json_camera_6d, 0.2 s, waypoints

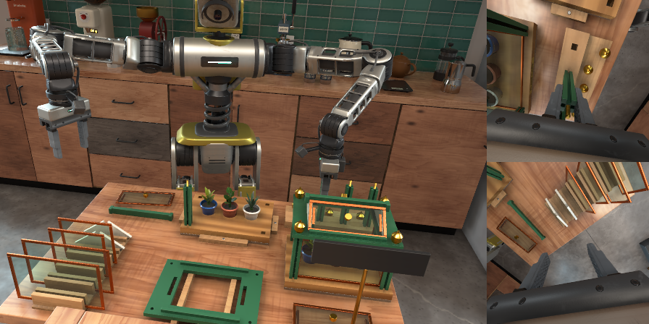R -436 -36 1017, -5 89 46, -53 36 -76, 66. L 238 87 1186, -4 89 46, 13 -45 88, 19. Base. Camera 735, 5 -89 -46
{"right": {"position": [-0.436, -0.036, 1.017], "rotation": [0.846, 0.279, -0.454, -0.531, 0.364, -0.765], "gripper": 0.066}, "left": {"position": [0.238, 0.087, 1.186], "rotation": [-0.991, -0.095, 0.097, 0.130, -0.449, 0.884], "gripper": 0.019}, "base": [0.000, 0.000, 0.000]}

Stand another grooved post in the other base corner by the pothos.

{"right": {"position": [-0.436, -0.036, 1.017], "rotation": [0.846, 0.279, -0.455, -0.531, 0.364, -0.765], "gripper": 0.066}, "left": {"position": [0.239, 0.076, 1.181], "rotation": [-0.991, -0.096, 0.096, 0.129, -0.449, 0.884], "gripper": 0.000}, "base": [0.000, 0.000, 0.000]}
